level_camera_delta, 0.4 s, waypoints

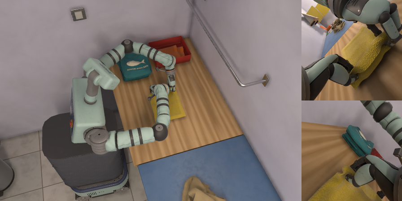R 12 1419 1043, -1 100 5, -34 -5 94, 5, tips 14 34 102, 18 51 105, 3 52 104. L 127 1421 1093, -2 100 5, -34 -6 94, 5, tips 14 -33 103, 17 -50 104, 3 -51 104. Base. Camera 2265, 0 82 57, 100 0 0

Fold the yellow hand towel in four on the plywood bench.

R501492493501500501495t501511496i499490496m500496498 L502491493501500501495t501486495i500511496m500504498 B500500500
